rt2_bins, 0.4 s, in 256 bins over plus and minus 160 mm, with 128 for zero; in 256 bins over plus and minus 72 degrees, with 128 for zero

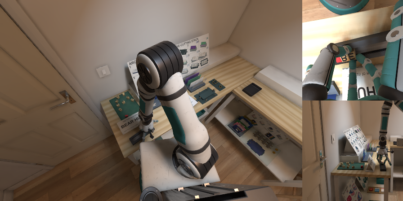R 322 169 857, 0 0 -100, 63 78 0, 20, tips 0 -18 147, 106 -35 136, 9 14 147, -12 17 147, -101 -33 139. Base. Camera 12 179 1703, 56 -8 -82, -13 -99 0

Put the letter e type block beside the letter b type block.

0 128 128 128 128 128 128 217 128 125 129 125 128 129 130 129 129 125 132 129 128 128 128 128 128 128
